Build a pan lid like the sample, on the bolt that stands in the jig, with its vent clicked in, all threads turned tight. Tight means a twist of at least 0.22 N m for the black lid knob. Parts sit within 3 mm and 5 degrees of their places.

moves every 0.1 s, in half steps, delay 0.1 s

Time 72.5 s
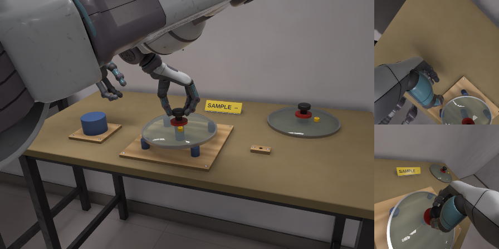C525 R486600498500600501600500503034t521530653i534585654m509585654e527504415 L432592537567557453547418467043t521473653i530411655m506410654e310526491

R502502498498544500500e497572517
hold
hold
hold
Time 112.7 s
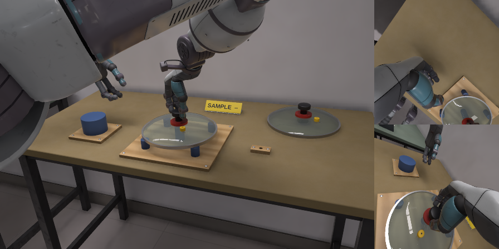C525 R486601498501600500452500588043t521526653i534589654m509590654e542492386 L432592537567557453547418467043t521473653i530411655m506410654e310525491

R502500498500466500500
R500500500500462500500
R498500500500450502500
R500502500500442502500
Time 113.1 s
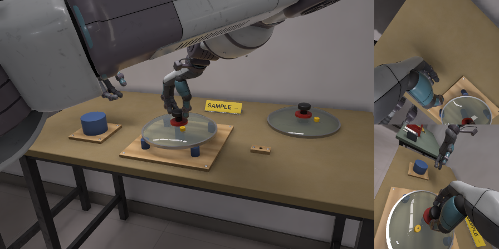C525 R486600498500600500430500571043t521526653i534589654m509590654e546506385 L432592537567557453547418467043t521473653i530411655m506410654e310525491

R502502500500438500500
R500500500500440500500
R498500500500444500500
R498500502498464500500
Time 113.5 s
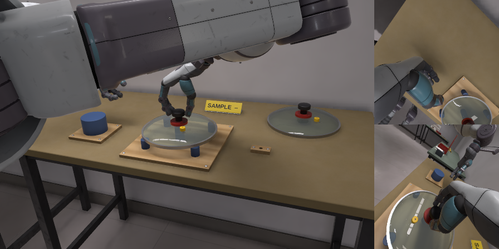C525 R486600498500600501406499534043t521526653i534589654m509590654e544515391 L432592537567557453547418467043t521473653i530411655m506410654e311525491

R500502502498486498500
hold
R500500498
R500500498500500500500
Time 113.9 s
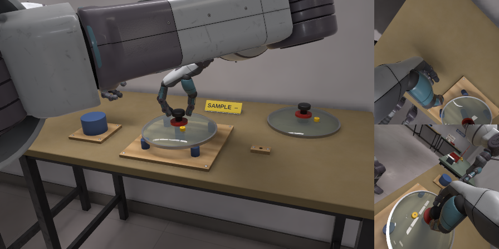C525 R486601498500600500403500523043t521526653i534589654m509590654e543516393 L432592537567557453547418467043t521473653i530411655m506410654e310525491

hold
Rt500503500i500499500m500497500
R498500502500504500500t500505500i500496500m500495500
R498500500500508500500
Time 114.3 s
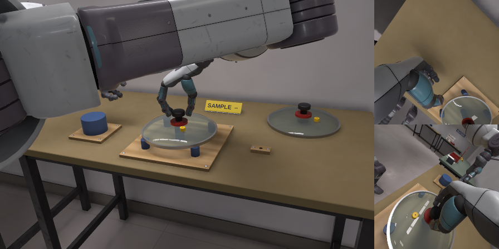C525 R486601498500600500403500523041t521527653i534589654m509588654e543516393 L432592537567557453547418467043t521473653i530411655m506410654e310525491

R500500500500508500500t500501500m500495500
R500500500500512500500t500501500i500501501m500499500
R500500500500520500500t501508499i499498500m500496499
R502500500500532500500t502516497i499494499m499494498
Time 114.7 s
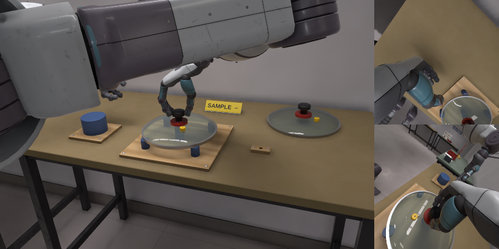C525 R485601498500600500405500531038t521528653i534587655m509586655e544514391 L432592537567557453547418467043t521473653i530411655m506410654e310525491

R502500500500548500500m499493497
R500500500500560500500t502515496i499494498m499493497
R500500500502564500500t502516496i499493498m500492497
R500500500502552500500
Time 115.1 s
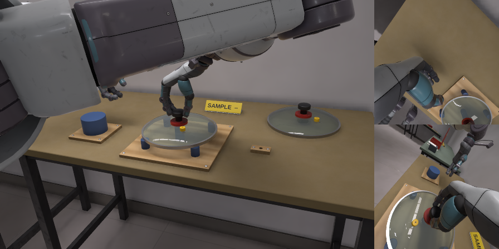C525 R486601498500600500427500568035t522531653i534586654m509585654e546506385 L432592537567557453547418467043t521473653i530411655m506410654e310525491

R500500500502538500500
R498500502500532500500
R498500502500532500500
R498500502500532498500
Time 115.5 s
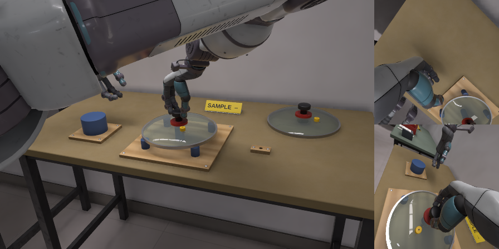C525 R486601498500600500448500585035t522530653i534586654m509585654e543494386 L432592537567557453547418467043t521473653i530411655m506410654e311525491

R498498502500530498500
R498498502500530500500e464434525
R500500500500532500500e482468512
R500500500500536500500e507512495
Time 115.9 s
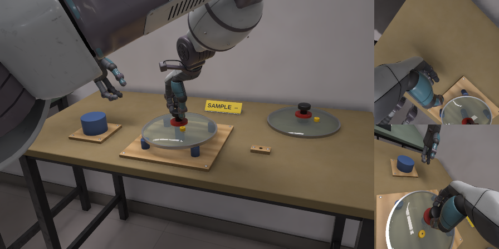C525 R486601498500600500466500594035t521530653i534586654m509585654e537481390 L432592537567557453547418467043t521473653i530411655m506410654e311525491

R500500500500538500500e527548481
R500500502500538498500e531562480
R500500502500536498500e526560485
R500500502502538500500e520556490
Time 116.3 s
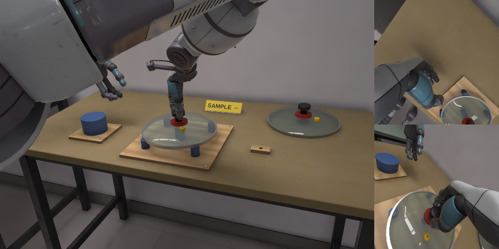C525 R486601498500600499492501600035t521530653i534586654m509585654e542492386 L432592537567557453547418467043t521473653i530411655m506410654e310525491

R500500500502552500500e515558501
R500500500500572498500e499542527
R500500502500588498500
R498500502500600498500
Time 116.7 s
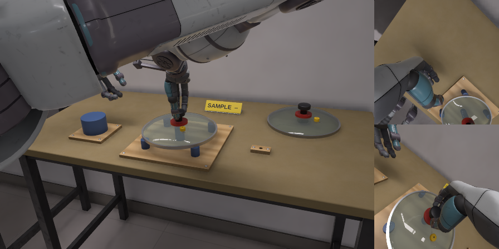C525 R486601498499600500536500593035t522530653i534586654m509585654e542500391 L432592537567557453547418467043t521473653i530411655m506410654e310525491

R498500502498608498500e449504595
R500500502498612498500
R500500500497610496500
R500500500497598496500e446520581
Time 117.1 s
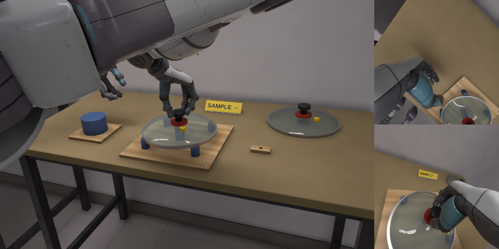C525 R486601498498600501592501540035t521530653i534586654m509585654e531501410 L432592537567557453547418467043t521473653i530411655m506410654e311525491

R500500500495586497500e470564555
R500500500496564499500e490584530
R502502500498532498500
R502500498498510498500
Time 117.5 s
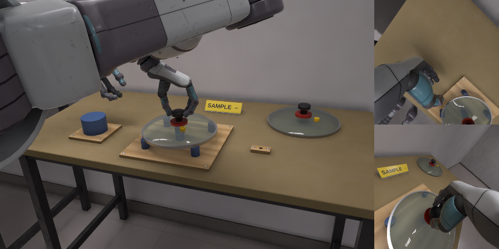C525 R486601498500600501599500486034t521530653i534585654m509585654e527513417 L432592537567557453547418467043t521473653i530411655m506410654e310525491

hold
R502500500498500500500
R502500500498498500500t501510498i500497499m500496499
R502500500498494500500t500501500i500499500m500499500
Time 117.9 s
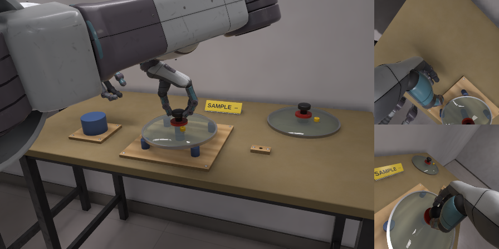C525 R486601498500600500599500484035t521530653i534585654m509585654e526513418 L432592537567557453547418467043t521473653i530411655m506410654e310525491

R500500500500492500500t500499500i500501500m500501500
R500500500500492500500
R500502500500484500500t500500499i500501500m500502500e499472496
R500502500500468500500t500499500i500502500
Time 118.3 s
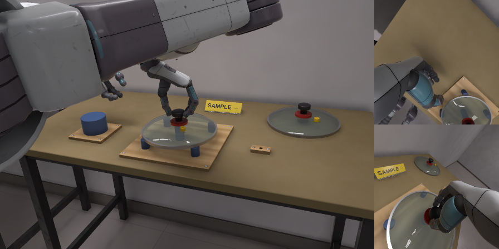C525 R486601498500600500599500490038t521528653i534586654m509586654e527511417 L432592537567557453547418467043t521473653i530411655m506410654e310525491

R500500498500446500500m500502500
R502502498500416500500t500499500i500501500
R502498500500396502500
R502498498500388502500m500501500e563488403
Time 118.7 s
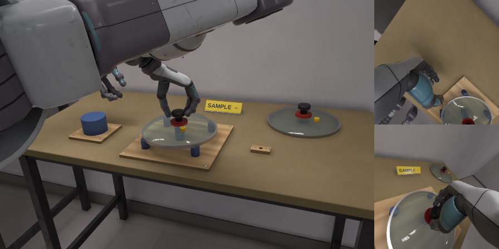C525 R486601498501600499593500538041t521526653i534588654m509588654e534505406 L432592537567557453547418467043t521473653i530411655m506410654e310525491

R502498498502390502500
R502500498502394502500
R502498500503402504500i500501500m500501500e541504415
R502500500501416504500e525492438 Le500496500
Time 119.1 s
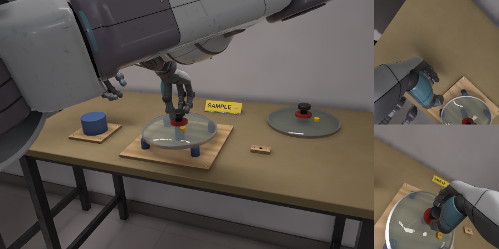C525 R486601498502600499538500593042t521526653i534588654m509589654e544504388 L432592537567557453547418467043t521473653i530411655m506410654e311525491

R502500500501430504500
R500502498500434502500
R500496502502442502500
R502498502501450504500
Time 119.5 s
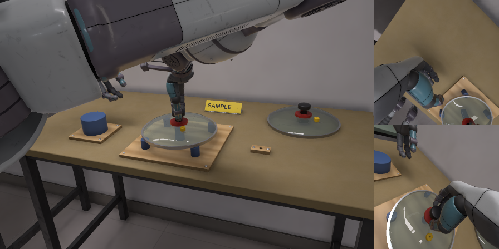C525 R486601498502600500485501599043t521526653i534589654m509589654e545499383 L432592537567557453547418467043t521473653i530411655m506410654e310524491

R502500502501456504500
R503498504500458502500
R502500502500458500500
R500500502500454500500
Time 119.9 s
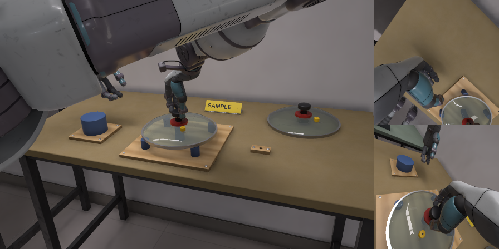C525 R486601498501600500454500589043t521526653i534589654m509590654e545500383 L432592537567557453547418467043t521473653i530411655m506410654e311524491

R502502500498450502500
R500502500498446502500
R500500500500446502500
R500500500500440500500
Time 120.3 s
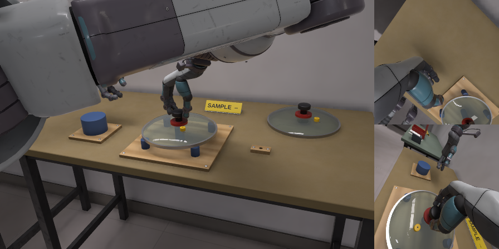C525 R486601498500600500424500565043t521526653i534589654m509590654e547512385 L432592537567557453547418467043t521473653i530411655m506410654e311524491

R500500500500426500500
R498500500500428500500e476522557
R498502502498458500500
hold
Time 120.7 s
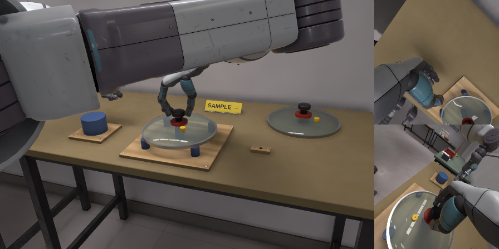C525 R486600498499600501402499522043t521526653i534589654m509590654e543517393 L432592537567557453547418467043t521473653i530411655m506410654e311524491

hold
hold
hold
R502500500500504500500t500501500
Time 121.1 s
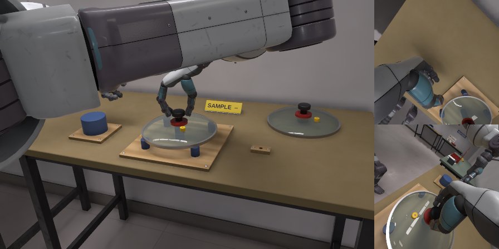C525 R486601498500600500402500521043t521526653i534589654m509590654e543517394 L432592537567557453547418467043t521473653i530411655m506410654e311524491

R502500500500506500500t500504500i500497500m500496500
R502500500500508500500
R500500500500510500500t500504500i500497500m500496500
R500500500500516500500t500499500i500501500m499500500
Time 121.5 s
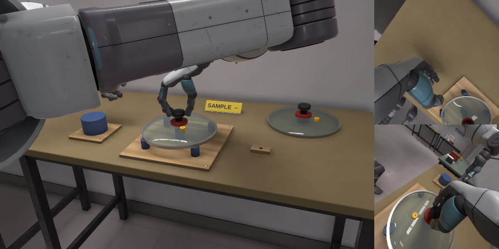C525 R486601498500600500403500526038t521529653i534587654m509587654e544516392 L432592537567557453547418467043t521473653i530411655m506410654e311524491

R500500500500528500500t501505499i499498500m500497499
R502500500500546500500t501512497i499495499m500494498
R500500498502560500500t502517497i499492499m500492498
R500500498502566500500
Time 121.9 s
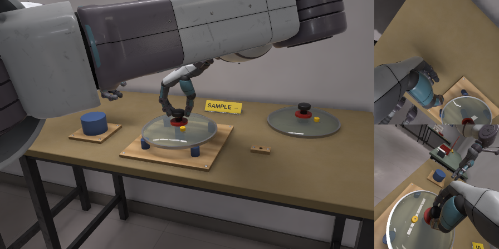C525 R486601498500600499414500550035t521531652i534587654m509586654e546511386 L432592537567557453547418467043t521473653i530411655m506410654e311524491

R500500500500558500500t502516497i499492499m499492498
R498500500500544500500i499491498
R498500502502536498500
R498500502502534498500
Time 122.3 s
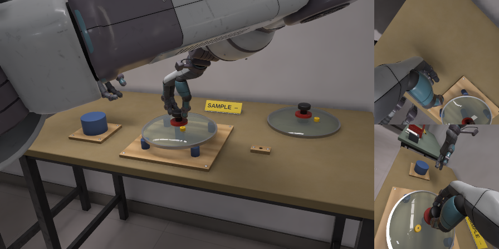C525 R486601498500600500440500580034t521531653i534586654m508585654e545499384 L432592537567557453547418467043t521473653i530411655m506410654e311524491

R498500500500534500500e470422522
R500500502500534500500e464418525
R500500502500534498500e473446519
R498500500500534498500e493488505
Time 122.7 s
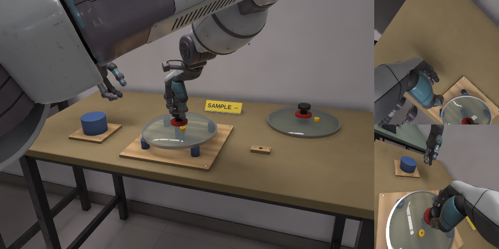C525 R486601498500600500462500592034t521531653i534586654m508585654e539485388 L432592537567557453547418467043t521473653i530411655m506410654e311524491

R500500500500534500500e512522490
R500500500500534500500e523548483
R500500502502536498500e524556485
R500500502502536498500e520552488
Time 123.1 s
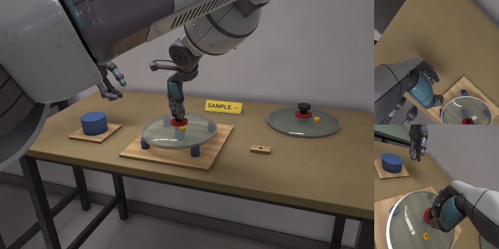C525 R486601497500600499486501599034t521531653i534586654m508585654e543492386 L432592537567557453547418467043t521473653i530411655m506410654e311524491

R500502502500546500500e519568494
R500502502500568500500e510564512 Le500504500
R502502502500586498500
R500502502500598498500e472516568
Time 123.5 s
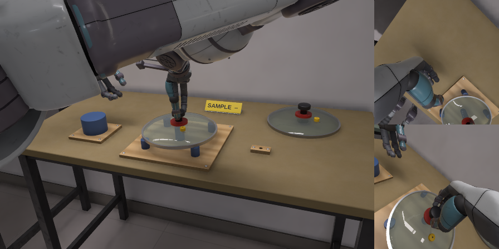C525 R486601497499600500536501593034t522531653i534586654m508585654e544503389 L432592536567557453547418467043t521473653i530411655m506410654e311525491

R498502502500604498500
R500502502499608496500
R500502502497610496500
R500502502495610497500e440520593
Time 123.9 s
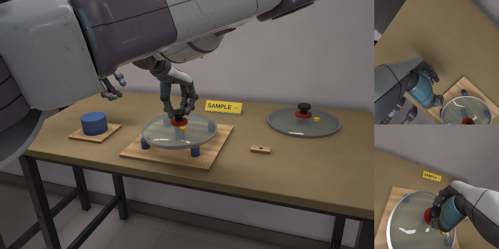C525 R486601498499600501587501549034t521530653i534585654m508584654e534504407 L432592537567557453547418467043t521473653i530411655m506410654e311525491

R500502502495606497500e448544579
R500502500497588496500e471574550
R502502500498564498500e487596527
R504502497496534499500e498570509
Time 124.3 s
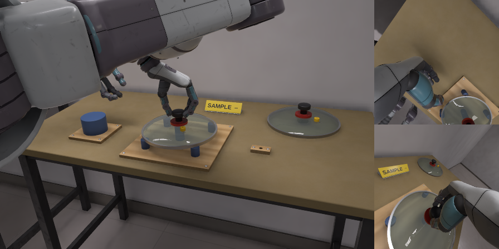C525 R485601498500600501597501477034t521530653i534585654m508585654e527519418 L432592537567557453547418467043t521473653i530411655m506410654e310525491

hold
hold
hold
R500500500500500500500
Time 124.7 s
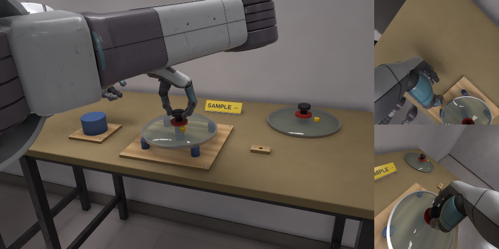C525 R485601498500600501596500472034t521530653i534585654m508584654e527522418 L432592537567557453547418467043t521473653i530411655m506410654e310525491

hold
R502500500
hold
Rt502515497i499494499m501495499
R502500500498498500500t501506499i499498500m500498500
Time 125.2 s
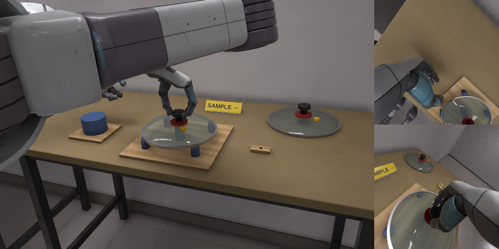C525 R485601498500600501596500472034t521530653i534585654m508584654e527522418 L432592537567557453547418467043t521473653i530411655m506410654e310525491

R502502500498494500500t500499500i500501500m499500500e500488500
R502502500498492500500m499500500e502480498
R502502498498490500500m500501500e498474500
R500502500498478500500t500500499i500501500m501502500e503458493
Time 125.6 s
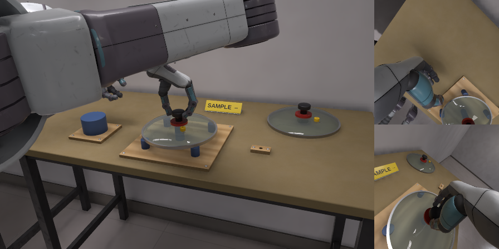C525 R486601498500600500597500477037t521528653i534586654m508585654e527518418 L432592537567557453547418467043t521473653i530411655m506410654e310525491

R500500500500462500500t500499500i500503500m500503500e509452484
R502500498500436500500t500498500m500503500
R502496500500410500500
R502500498500396502500
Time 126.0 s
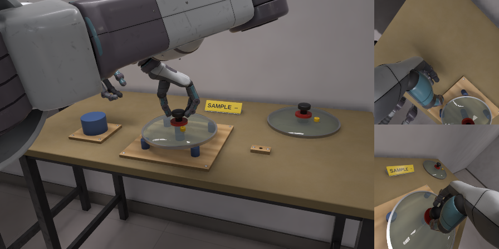C525 R486601498501600499597500523042t521526653i534589654m508588655e531509411 L432592537567557453547418467043t521473653i530411655m506410654e310525491

R502500498502394502500m501501500e561490405
R502500500502394502500
R502500500502394502500
R502494502503400504500m500501500
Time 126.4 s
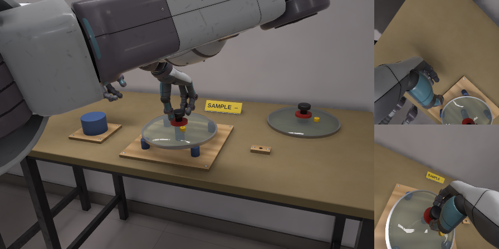C525 R486601498501600499553500585043t521526653i534589654m509589655e542507393 L432592537567557453547418467043t521473653i530411655m506410654e310525491

R502498498501406504500t500501500
R500498500501418504500e515476452
R500498502503436504500e500458480
R500500502503450504500e488442500
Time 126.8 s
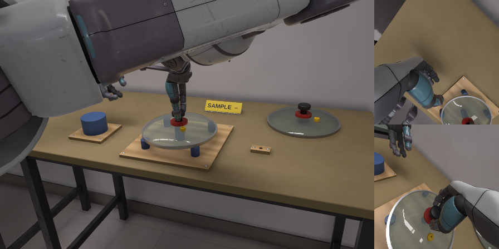C525 R486601497501600499495501600043t521526653i534589654m509590655e546501383 L432592537567557453547418467043t521473653i530411655m506410654e310525491

R500498502500456502500e480434512
R500502500498458502500e479446516
R503498504500458502500
R503496504500462502500
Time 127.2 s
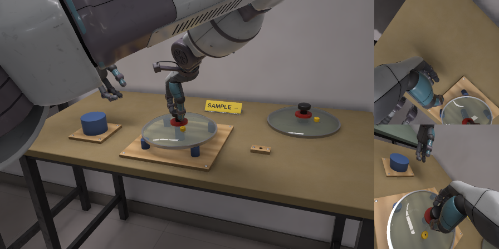C525 R486601498501600500463500593043t521526653i534589654m509590655e542491386 L432592537567557453547418467043t521473653i530411655m506410654e310525491

R502500502500464500500
R502502500500462500500
R502500500500462502500
R500500500500460502500
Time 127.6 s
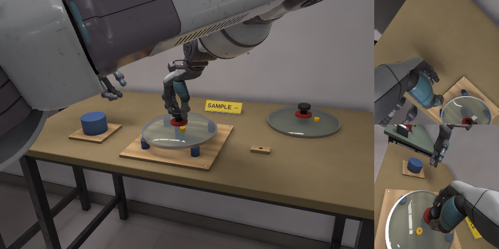C525 R486601498500600500439500579043t521526653i534589654m509590655e545501384 L432592537567557453547418467043t521473653i530411655m506410654e310525491

R500500500500450500500
R500502500500440500500
R500502500500434500500
R500502500498438500500
